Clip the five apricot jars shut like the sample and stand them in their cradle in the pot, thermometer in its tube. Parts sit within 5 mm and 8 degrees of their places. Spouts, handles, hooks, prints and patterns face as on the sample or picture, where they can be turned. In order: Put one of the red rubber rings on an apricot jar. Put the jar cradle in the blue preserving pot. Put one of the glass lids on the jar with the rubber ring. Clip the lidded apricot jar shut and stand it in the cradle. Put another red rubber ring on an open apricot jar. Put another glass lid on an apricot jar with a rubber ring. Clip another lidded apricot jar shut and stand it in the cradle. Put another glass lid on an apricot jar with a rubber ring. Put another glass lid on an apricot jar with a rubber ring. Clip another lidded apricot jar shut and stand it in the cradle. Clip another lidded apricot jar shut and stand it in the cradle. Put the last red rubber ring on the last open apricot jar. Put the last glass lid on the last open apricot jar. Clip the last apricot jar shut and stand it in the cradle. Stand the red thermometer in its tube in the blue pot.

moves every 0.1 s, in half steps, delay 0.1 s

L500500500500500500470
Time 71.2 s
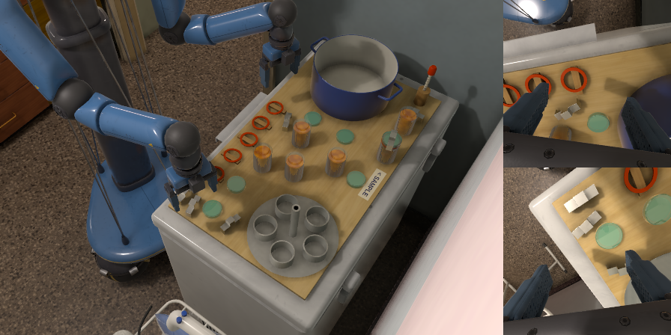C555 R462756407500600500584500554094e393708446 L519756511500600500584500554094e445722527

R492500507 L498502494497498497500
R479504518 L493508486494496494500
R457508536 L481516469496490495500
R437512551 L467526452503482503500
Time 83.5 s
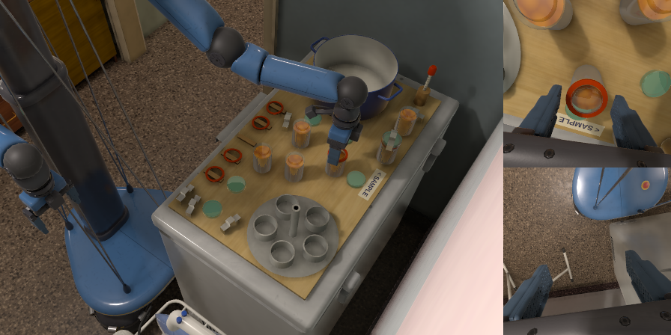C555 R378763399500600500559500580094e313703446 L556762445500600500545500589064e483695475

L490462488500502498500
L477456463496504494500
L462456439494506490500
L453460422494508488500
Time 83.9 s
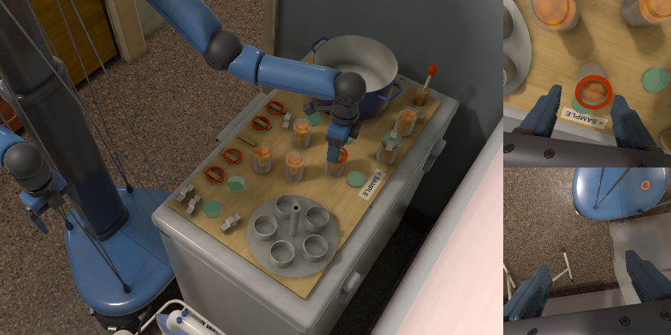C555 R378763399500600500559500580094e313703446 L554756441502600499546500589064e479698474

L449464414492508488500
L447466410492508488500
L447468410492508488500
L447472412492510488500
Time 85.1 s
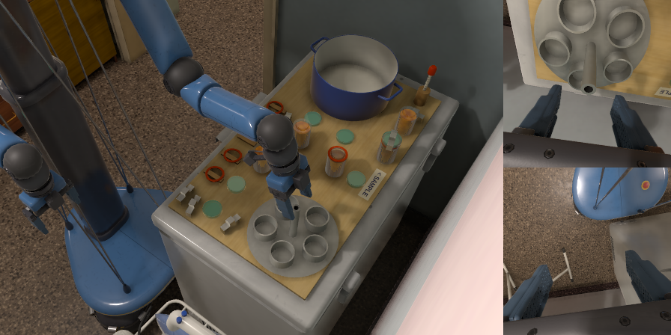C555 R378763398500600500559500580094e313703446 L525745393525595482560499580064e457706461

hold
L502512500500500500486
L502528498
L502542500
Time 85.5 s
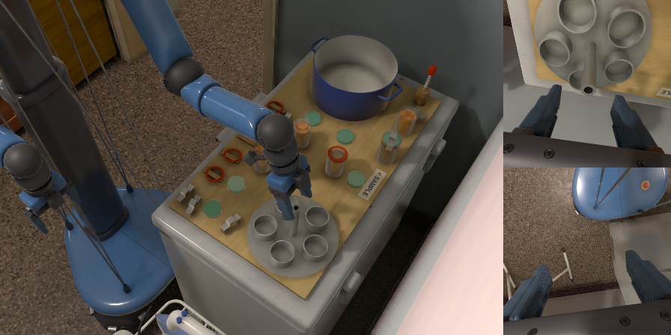C555 R378763399500600500559500580094e313703446 L525746393525595481560500580064e457706462

L502550500
L500542500
L500530500
L500522500
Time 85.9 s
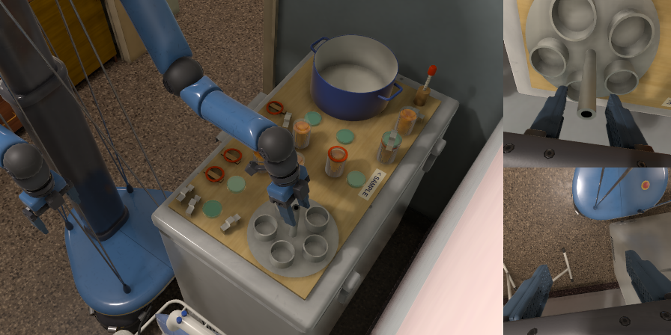C555 R378763399500600500559500580094e313703446 L526756393525595482560500580050e457707462

L498516502
L498508500
L500502500
hold
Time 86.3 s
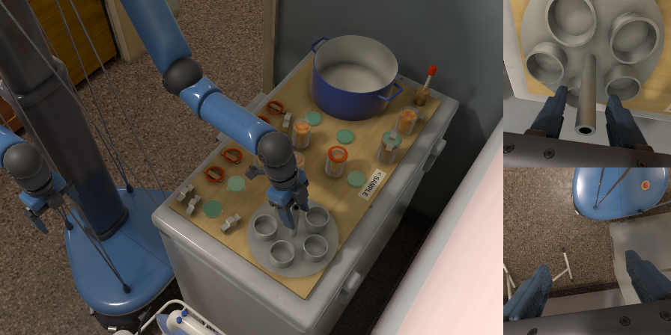C555 R378763399500600500559500580094e313703446 L526759393525595481560500580050e457707463

hold
L500500500500500500460
L500500500500500500460
L500498500500500500460
hold
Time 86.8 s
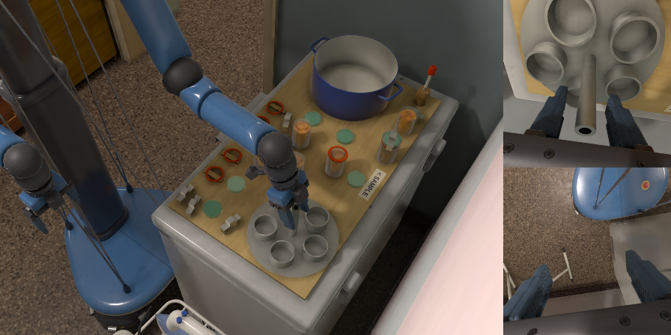C555 R378763399500600500559500580094e313703446 L526759393525595481560500580043e457707463

L500500500500500500464
hold
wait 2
L498492502
L498474502
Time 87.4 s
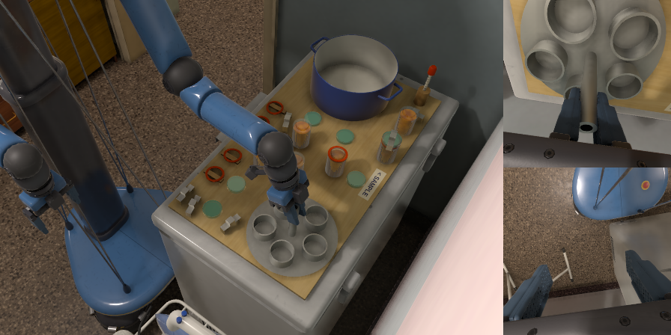C555 R378763399500600500559500580094e313703446 L526759393525595481560500580020e457707463

L502442502500498500500
L506410506
L507394520498496498500
L513394534498494498500
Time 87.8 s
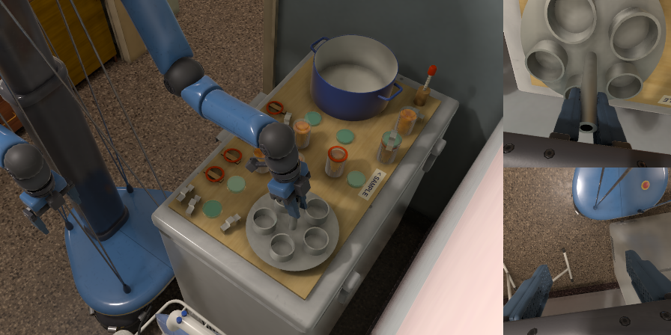C555 R378763398500600500559500580094e313703446 L526749394524595482559500581020e457707462

L522412553498490498500
L534440575498484498500
L539464591500482500500
L541474599500482500500
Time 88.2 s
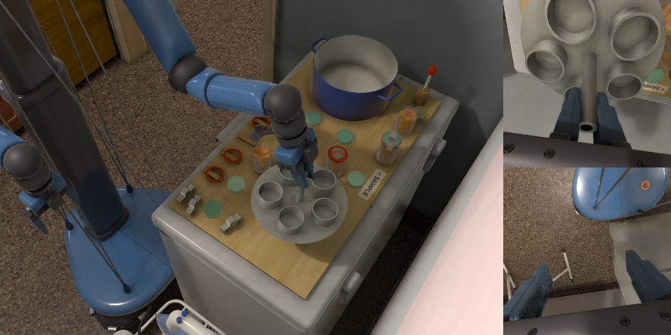C555 R378763398500600500559500580094e313703446 L531732406526595484553500585020e460707465

L541478599500482498500
L539478599500480498500
L539476599500480500500
L539478599500482500500
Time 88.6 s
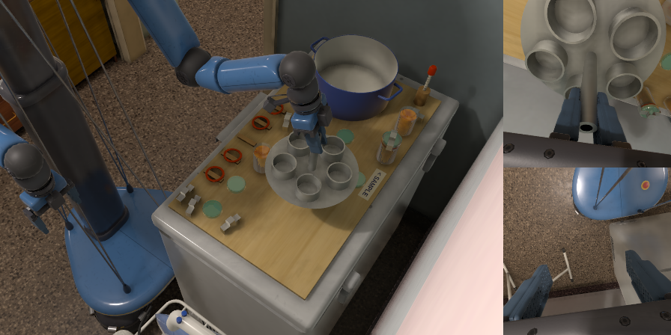C555 R378763399500600500559500580094e313703446 L540728427528595488540500592020e463708473

L541480597500482498500
L539480597500480498500
L539478599500480500500
L539480599500482500500
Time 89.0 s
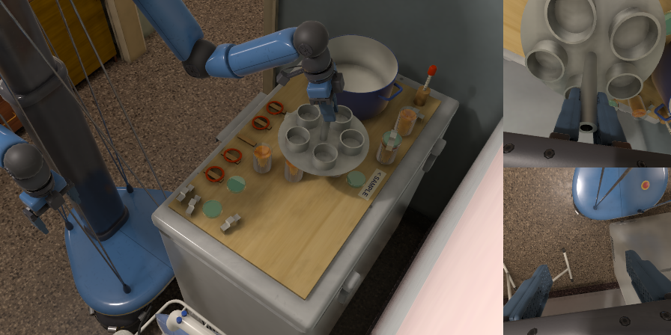C555 R378763399500600500559500580094e313703446 L549725449530595492527500596020e467708481

L539484599500482500500
L537490599500480500500
L537492597500480500500
L537492597500482498500
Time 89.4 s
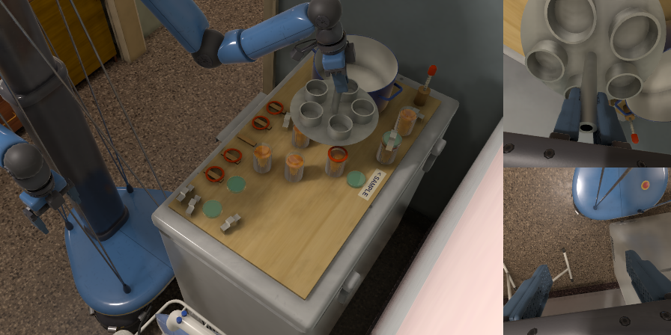C555 R378763399500600500559500580094e313703446 L558723471530595496513500599020e472707488

L537492599500482498500
L537492599502482500500
L537492599502480500500
L539492597500480500500
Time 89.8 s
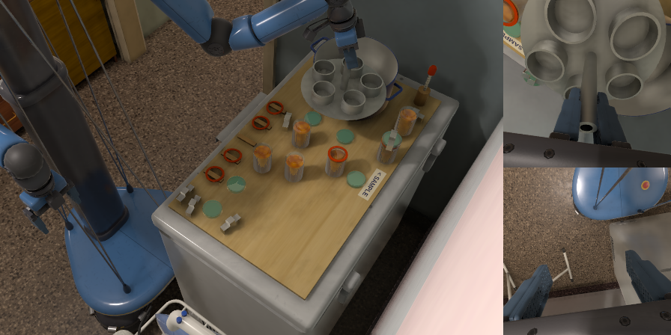C555 R378763399500600500559500580094e313703446 L566723493531595500499500600020e477704496

L537492595500482500500
L535490593500482500500
L527492579500484500500
L520492555500490498500
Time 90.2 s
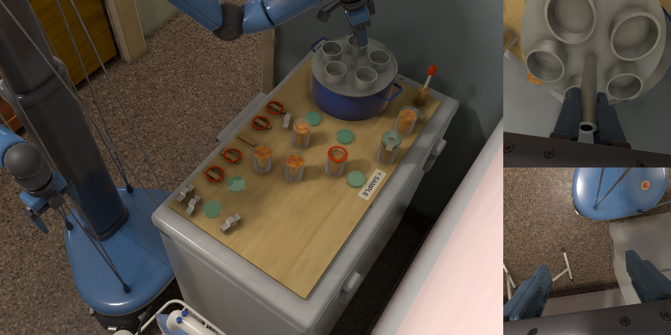C555 R378763399500600500559500580094e313703446 L575723514530595505484500599020e484698505

L509492530500494498500
L502490510
hold
hold
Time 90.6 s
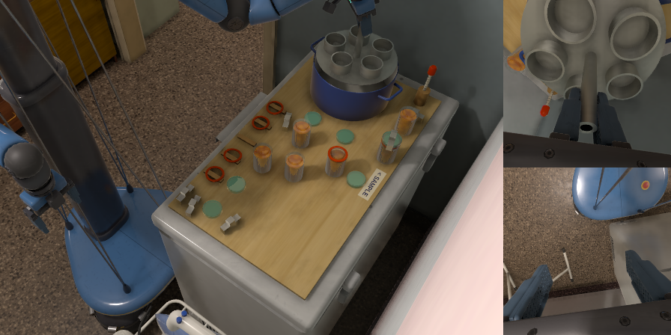C555 R378763399500600500559500580094e313703446 L579722523530595507479500598020e487695508

hold
hold
hold
L496492498
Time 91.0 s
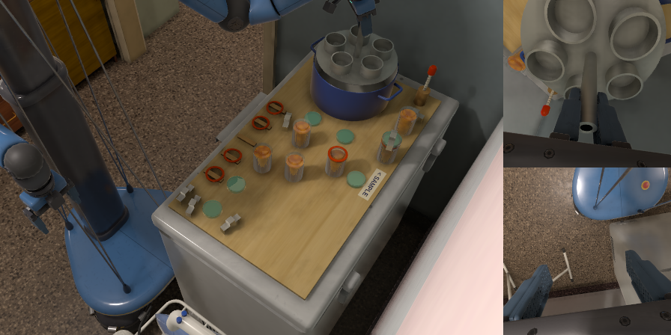C555 R378763399500600500559500580094e313703446 L579722523530595507479500598020e487695508

hold
hold
hold
hold
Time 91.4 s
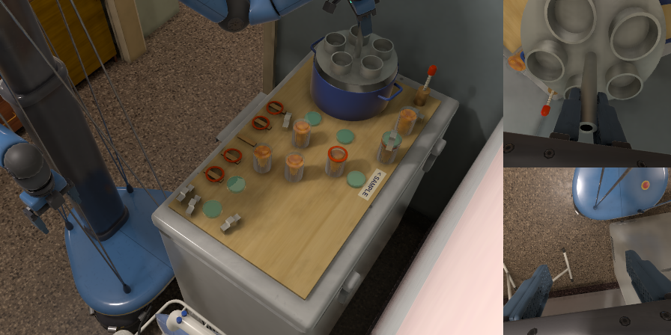C555 R378763399500600500559500580094e313703446 L578722523530595507479500598020e486695508

L496508500500502500500
L496526500500504500500
L496540500
L498546500
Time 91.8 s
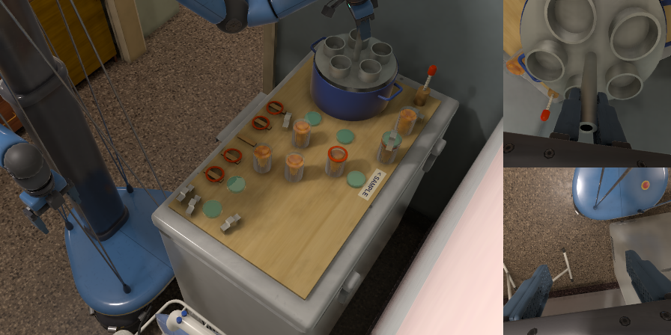C555 R378763399500600500559500580094e313703446 L578727523531595506481500598020e485696508

L496552500
L496550500
L496550500
L496550498
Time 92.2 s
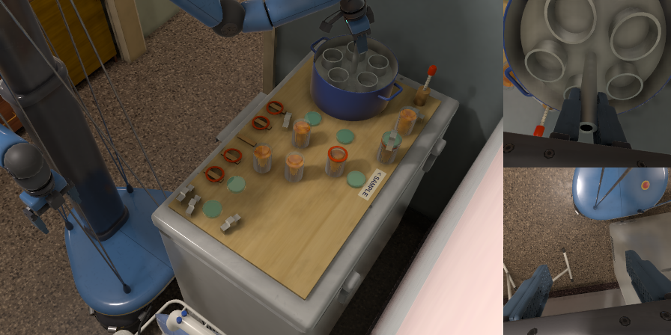C555 R378763399500600500559500580094e313703446 L578740523531595506481500598020e483699508

L496550498
L498550500
L498544500
L496536500
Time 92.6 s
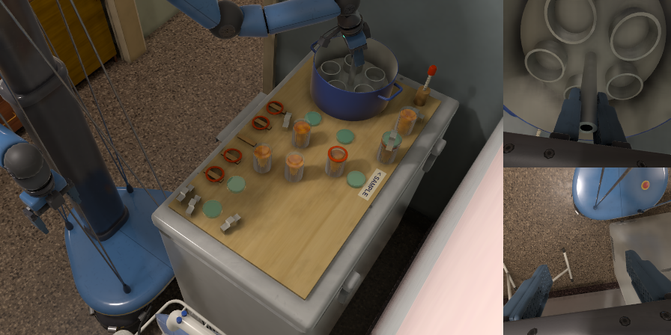C555 R378763399500600500559500580094e313703446 L578752523531595506480500598020e481700508

L496524498
L496512500
L498502500
hold
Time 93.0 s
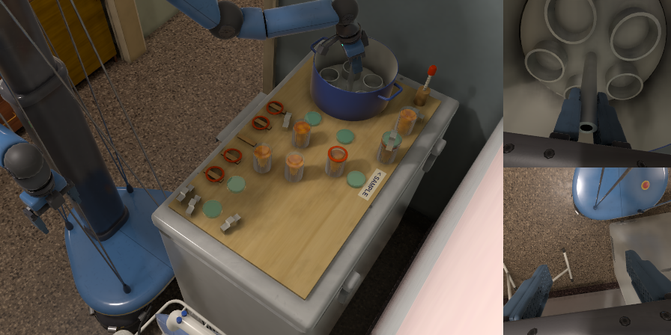C555 R378763399500600500559500580094e313703446 L578758523530595506480500598020e481701508

L496496498
hold
hold
L500490500500502500500
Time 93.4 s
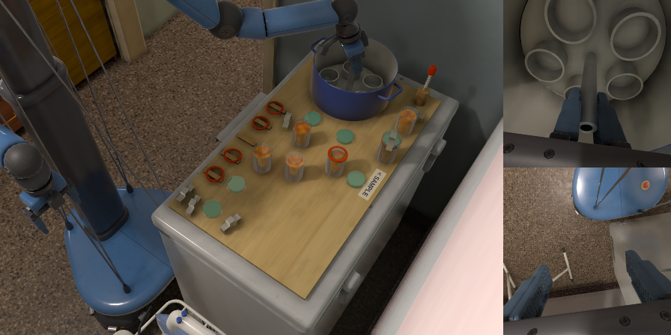C555 R378763399500600500559500580094e313703446 L578758523531595506480500598020e481701508

L502488498
L504492500
L502498500
hold
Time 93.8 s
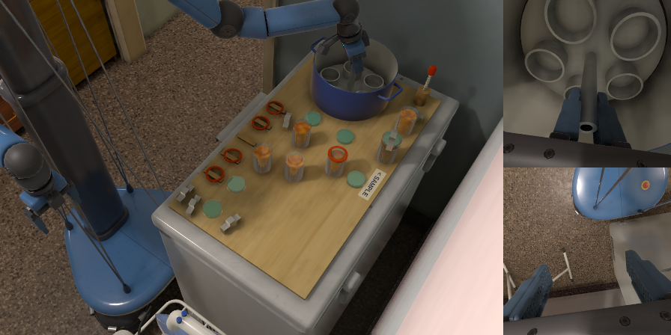C555 R378763399500600500559500580094e313703446 L579758523530595506481500598020e481700508

hold
L498500498500500500524
hold
L498498500
hold
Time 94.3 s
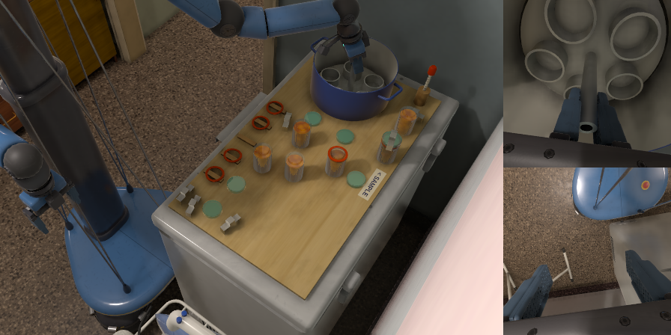C555 R378763399500600500559500580094e313702446 L579758522531595506481500598020e482700508

hold
L500502500
hold
hold
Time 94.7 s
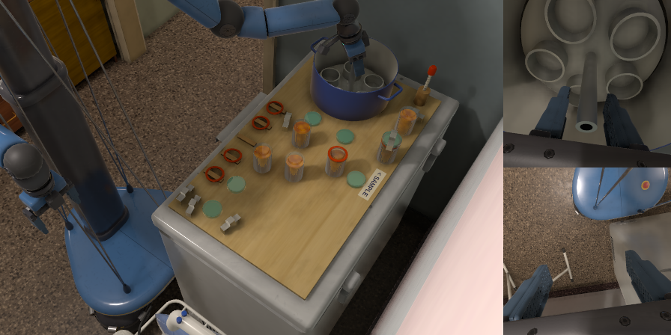C555 R378763399500600500559500580094e313703446 L579758522530595506481500598044e482700508

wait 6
L500500500
hold
hold
L500480500500500500521
L500458500
L500434496
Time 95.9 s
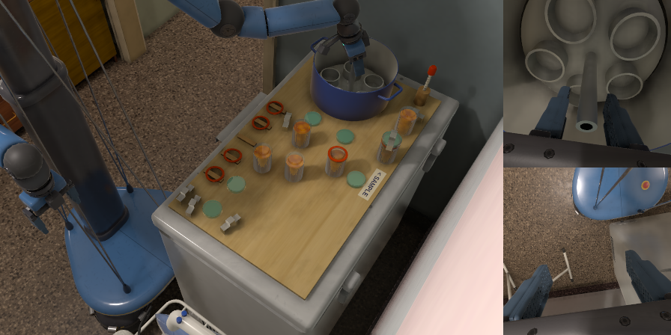C555 R378763399500600500559500580094e313703446 L579757522530595506481500598044e482700508

L496424486
L491440462500498502500
L484468433500498504500
L481490411500498504500
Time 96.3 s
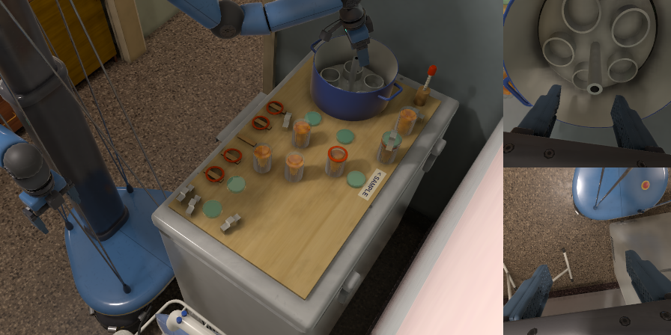C555 R378763399500600500559500580094e313703446 L578743519530595506480500598065e482700506

L477504399500498504500
L475512395498498506500
L475514395498498506500
L475518397498498504500
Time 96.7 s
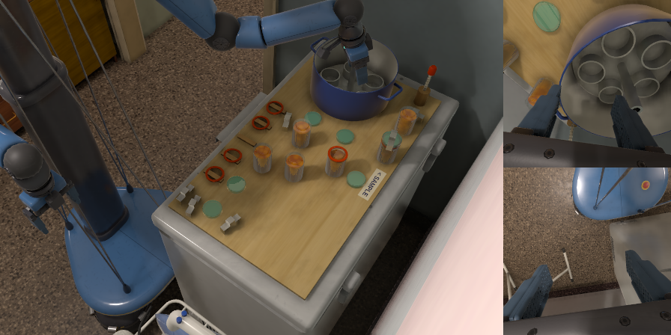C555 R378763398500600500559500580094e313703446 L573743497527596506479500598065e479702497

L477526405498496504500
L484546429
L491568456
L497588482
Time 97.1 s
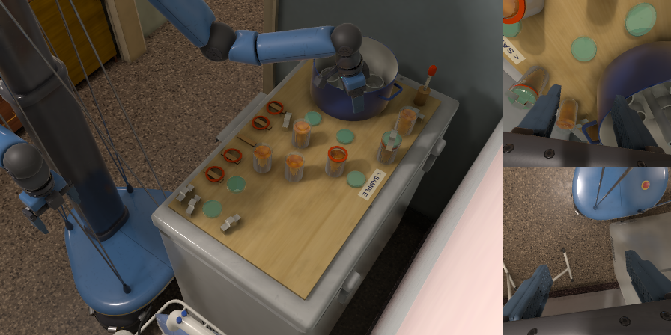C555 R378763398500600500559500580094e313703446 L569749478524597506477500597065e477703489

L498594496
L498576502
L500550502500500500500
L500522502
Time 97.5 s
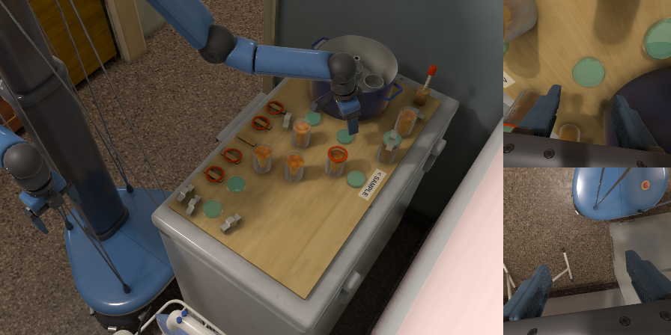C555 R378763399500600500559500580094e313703446 L568768475524597506477500597065e476704488

L500504500
hold
hold
L502516500
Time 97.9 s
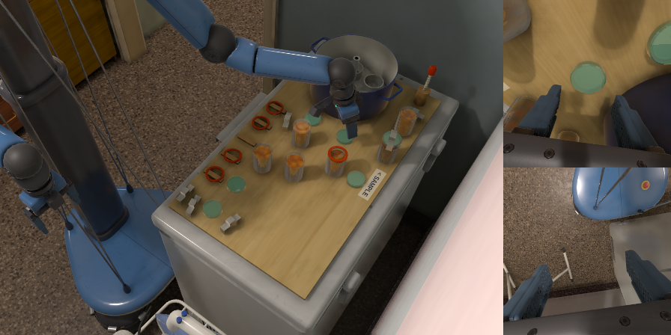C555 R378763399500600500559500580094e313703446 L568771475524597506477500597065e477703488

L502534500
L502542500
L500540500
L498530500
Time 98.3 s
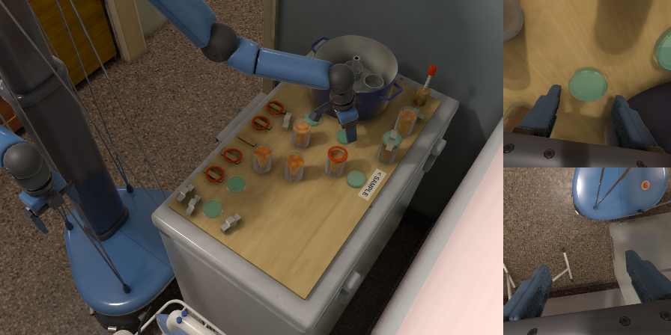C555 R378763399500600500559500580094e313703446 L569777475524597506477500597065e478702488

L500518500
L500508500
hold
hold
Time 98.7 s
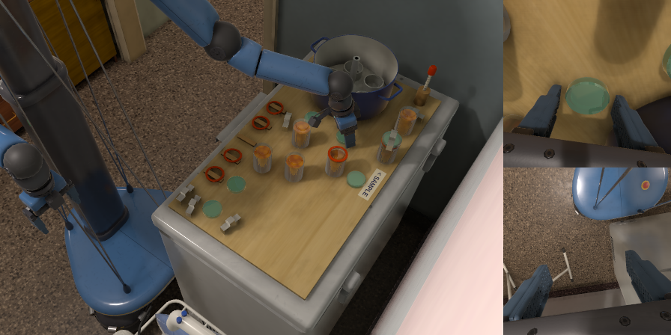C555 R378763399500600500559500580094e313703446 L568782475524597506477500597065e480701487

L500500500500500500460
L500500500500500500460
L500500500500500500460
L500500500500500500460
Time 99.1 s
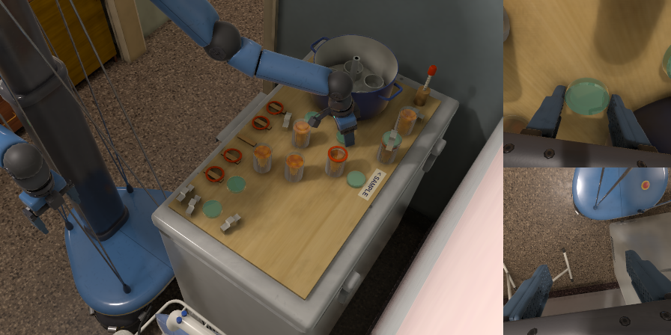C555 R378763399500600500559500580094e313703446 L568782475524597506477500597053e480701487

L500500500500500500490
L500500500500500500490
L500490500500500500490
L500474500
L498454496500502500500
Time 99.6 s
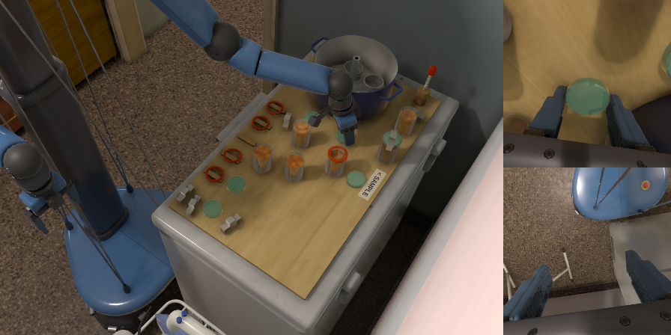C555 R378763399500600500559500580094e313703446 L568780475524597506477500597052e480701487

L494432488500506500500
L487424470500516500500
L482426449500526500500
L474438431500534502500
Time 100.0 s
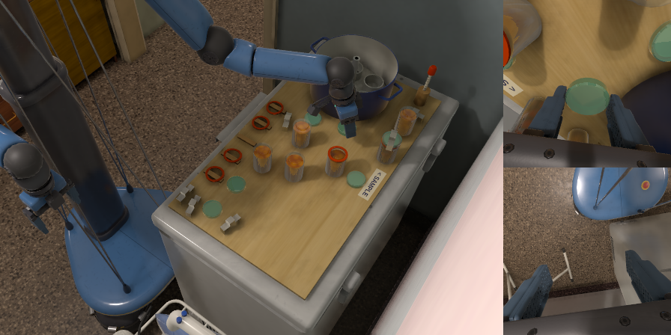C555 R378763399500600500559500580094e313703446 L567766470524597504485500599052e475704487

L473448421500538502500
L471462421500538500500
L471478423500538500500
L474490435500532500500
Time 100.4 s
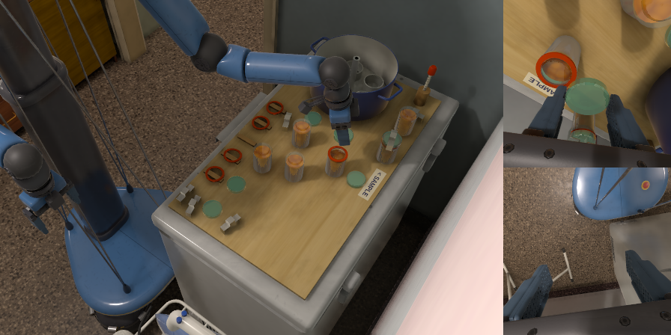C555 R378763398500600500559500580094e313703446 L560756454524597497513500599052e472706483

L484494453500524500500
L491496474500514500500
L496498490
hold
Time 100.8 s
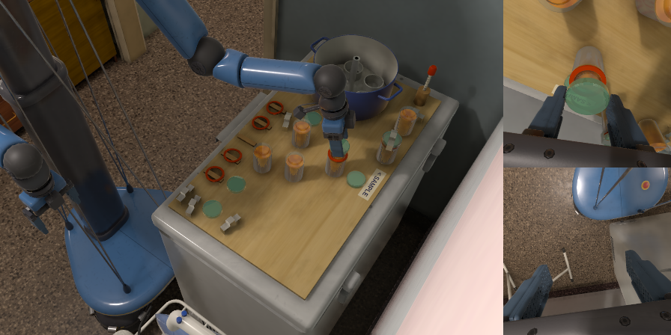C555 R378763398500600500559500580094e313703446 L557755445524597494529499596052e470706479

hold
hold
L500510500
L500520500
L500520500
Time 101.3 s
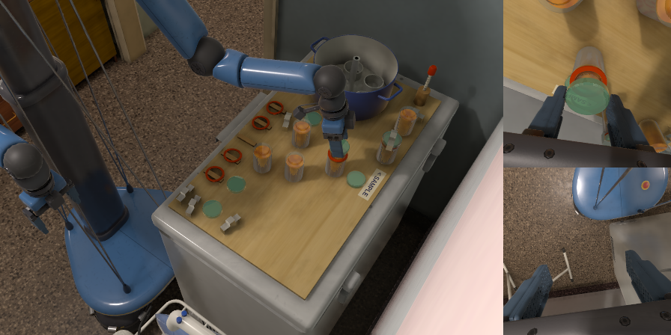C555 R378763399500600500559500580094e313703446 L557756445523597494529499596052e470706479

L500518500
L500516500
L500514500
L500508500
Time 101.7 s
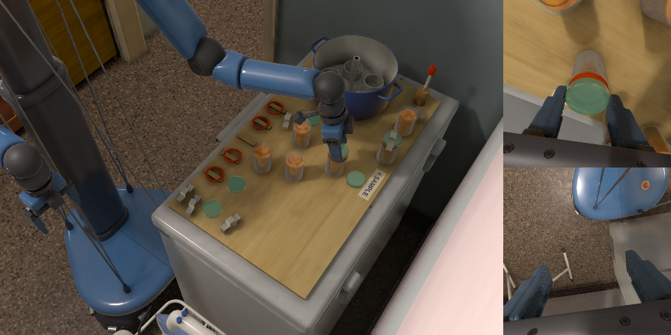C555 R378763399500600500559500580094e313703446 L557760445523597494528499596052e470706479

hold
hold
L500500500500500500512
hold
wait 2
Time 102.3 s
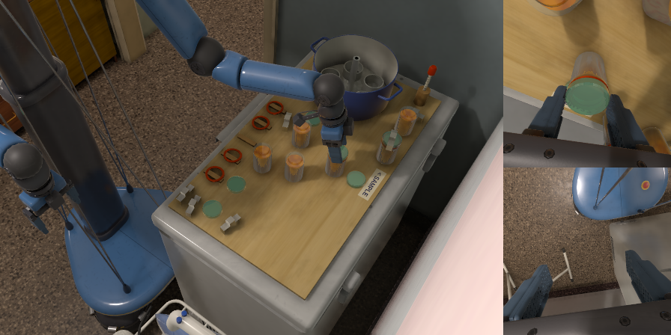C555 R378763399500600500559500580094e313703446 L557761445524597494528499596052e470706479

hold
hold
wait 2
L496480498
L488462494498502500500
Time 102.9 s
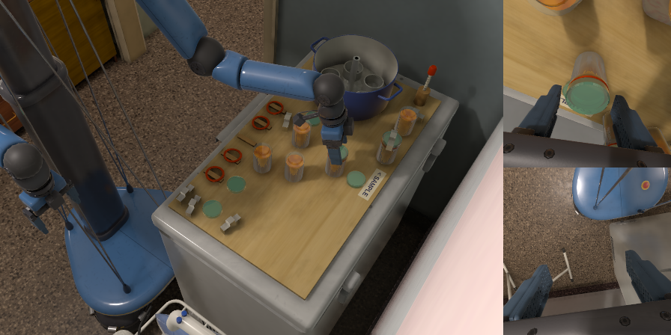C555 R378763399500600500559500580094e313703446 L557761445524597494528499596064e470706479

L465462481498508500500
L439474464500514498500
L420488451500518498500
L410498445498520498500
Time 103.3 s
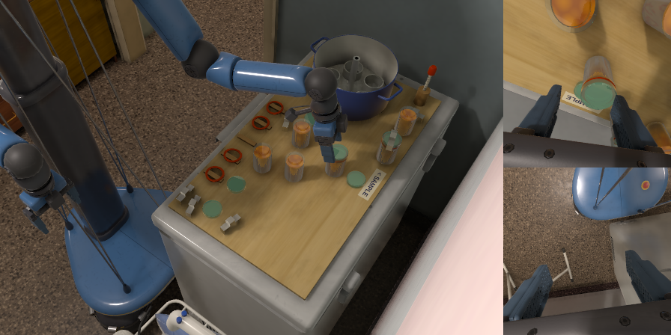C555 R378763399500600500559500580094e313703446 L550754440524597491534500594064e464709479

L406506443498520498500
L406508443498520498500
L408510445498520498500
L408512445498520498500
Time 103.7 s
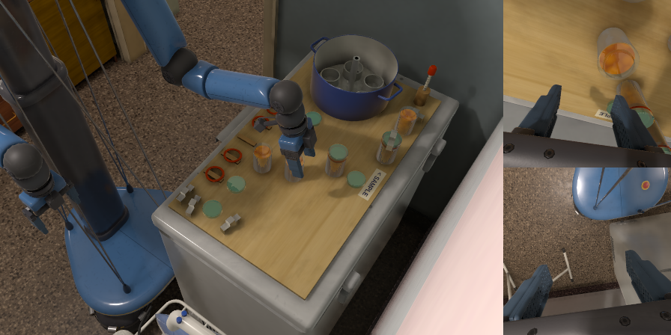C555 R378763398500600500559500580094e313703446 L529755428524596487548500588064e451715480

L408520443498520498500
L408526443498520498500
L410530445498520498500
L410532447498520498500
